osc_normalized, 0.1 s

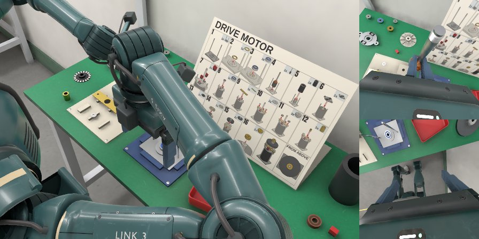R 294 -196 1073, 0 0 -100, 0 -100 0, 110. L 517 60 992, 69 9 -71, 14 -99 1, 11. Base. Camera 39 -546 1587, 48 49 -73, 72 -70 0

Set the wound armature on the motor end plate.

[0.000, 0.000, 0.000, 0.000, 0.000, 0.000, -1.00, 0.035, -0.105, 0.048, -0.005, -0.007, -0.101, 1.00, 0.000, 0.000, 0.000]
